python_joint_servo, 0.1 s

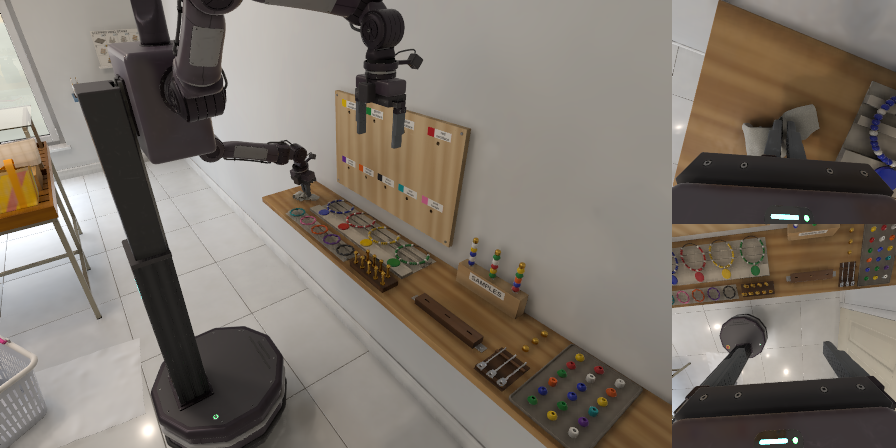R joints 4 139 -12 99 -74 47 100, 370 -506 522, 0 0 -100, 0 -100 0, 110. L joints 20 1 -5 58 4 -66 16, 584 223 22, 20 5 -98, 27 -96 0, 6. Torso joints 880. Base. Camera -167 -1146 793, 47 72 -51, 83 -56 -2
right.servo_j([0.066, 2.424, -0.201, 1.736, -1.288, 0.820, 1.739])
right.gripper.move(0.110)
left.servo_j([0.351, 0.015, -0.079, 1.005, 0.065, -1.150, 0.282])
left.gripper.move(0.006)
torso.move(0.880)
base.move(0.000, 0.000, 0.000)

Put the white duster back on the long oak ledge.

left.servo_j([0.354, 0.016, -0.081, 1.000, 0.066, -1.148, 0.282])
left.gripper.move(0.046)
